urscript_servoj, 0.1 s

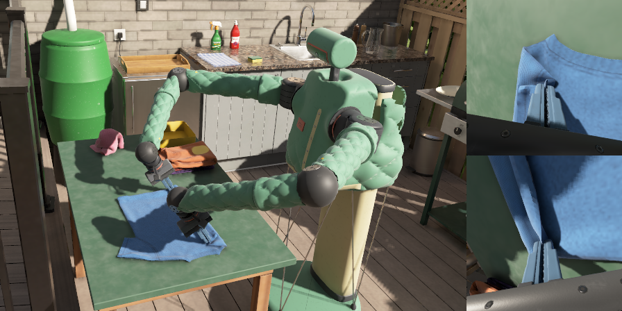R joints 91 41 -109 101 -67 88 -35, 679 -177 824, -50 0 -87, 87 0 -50, 3. L joints 99 42 -119 102 -64 83 -38, 669 208 826, -50 0 -87, 87 1 -50, 3. Torso joints 624. Base. Camera 1232 1521 1856, -40 -81 -44, -91 41 7
servoj([1.5939, 0.7104, -1.9082, 1.7548, -1.1779, 1.5303, -0.6033]) # right
rq_move(249) # right
servoj([1.7200, 0.7269, -2.0807, 1.7868, -1.1120, 1.4441, -0.6593]) # left
rq_move(248) # left
set_torso([0.624])
set_base([0.000, 0.000, 0.0000])

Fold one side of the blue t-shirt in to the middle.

servoj([1.5935, 0.7093, -1.9079, 1.7523, -1.1767, 1.5316, -0.6047]) # right
rq_move(189) # right
servoj([1.7197, 0.7261, -2.0798, 1.7835, -1.1102, 1.4464, -0.6616]) # left
rq_move(190) # left
